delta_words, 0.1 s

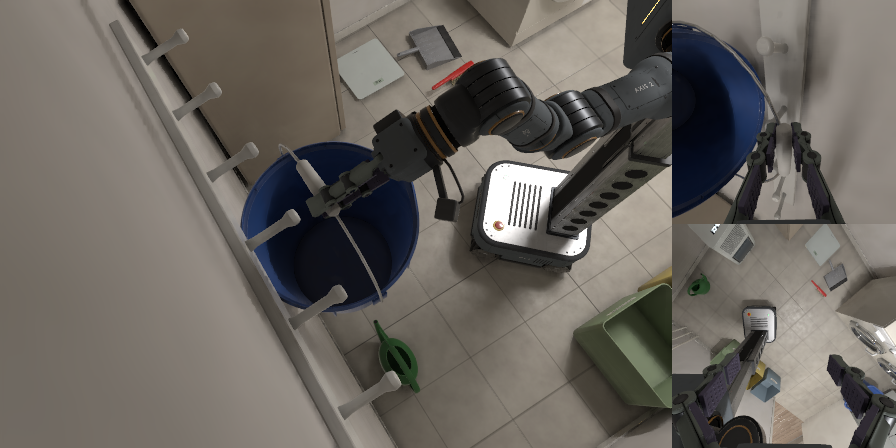R 475 727 1089, 0 100 0, 24 0 97, 106. L -59 555 219, -83 44 -35, -37 -90 -24, 18. Camera 2213, -8 94 32, 100 9 0

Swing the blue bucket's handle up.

R right 0 L left 25 down 3 near 15 tipnear 3 tipleft 5 close 18
